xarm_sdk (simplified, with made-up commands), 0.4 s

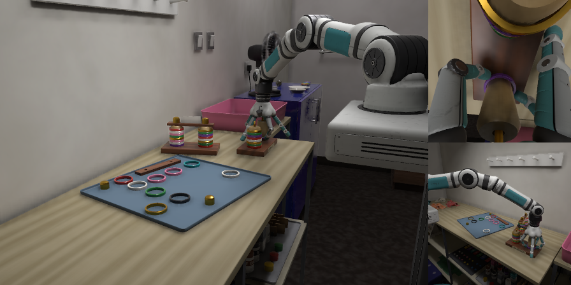R 554 -522 38, -1 0 -100, 74 -68 -1, 57, tips 0 -38 139, 105 -35 136, 21 30 137, -21 28 136, -105 -35 136. Base. Camera 36 965 443, 43 -86 -27, -89 -45 0
arm.set_servo_cartesian([554.0, -522.1, 38.2, -179.6, 0.0, 47.5])
arm.set_gripper_position(306)
arm.move_thumb(0.0, -37.7, 138.8)
arm.move_index(105.4, -34.6, 135.8)
arm.move_middle(21.2, 29.7, 137.0)
arm.move_ring(-21.2, 28.2, 136.2)
arm.move_little(-105.2, -34.7, 135.9)
base.move(0.0, 0.0, 0.0)

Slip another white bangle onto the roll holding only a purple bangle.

arm.set_servo_cartesian([553.2, -520.6, 101.4, -179.5, 0.0, 47.5])
arm.set_gripper_position(339)
arm.move_thumb(0.0, -39.7, 142.0)
arm.move_index(110.4, -35.6, 130.8)
arm.move_middle(23.2, 31.7, 141.0)
arm.move_ring(-23.2, 31.5, 141.2)
arm.move_little(-110.2, -35.7, 130.9)
base.move(0.0, -0.1, 0.0)
